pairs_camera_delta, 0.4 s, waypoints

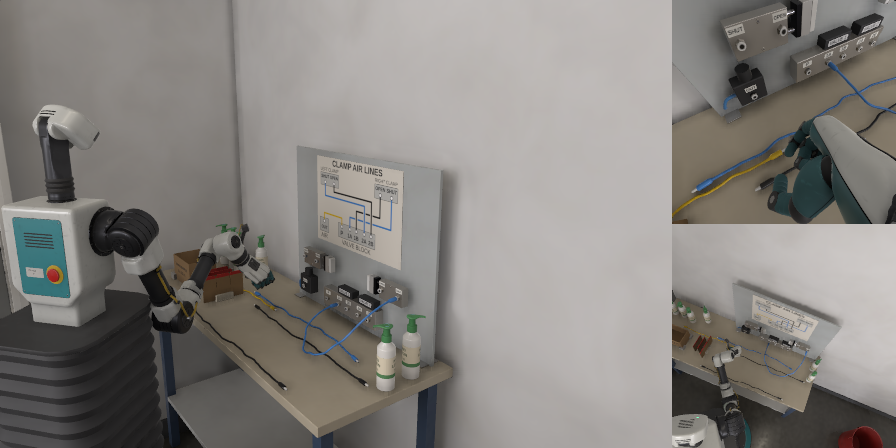R -275 206 1925, -12 62 78, 95 30 -9, 13, tips 17 27 106, 17 67 108, 6 43 74, -10 40 66, -21 39 60. Base. Camera 809, 0 -97 -26

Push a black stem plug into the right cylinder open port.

position x=-14 y=+40 z=+31 rotation rx=+0.8 ry=-21.0 rz=-12.9 grip=+1 thumb thumb_x=-1 thumb_y=-1 thumb_z=+0 index index_x=+0 index_y=+0 index_z=+0 middle middle_x=+0 middle_y=+0 middle_z=+0 ring ring_x=+0 ring_y=+0 ring_z=+0 little little_x=+0 little_y=+0 little_z=+0 | base forward=+0 left=+0 turn_left=+0.0
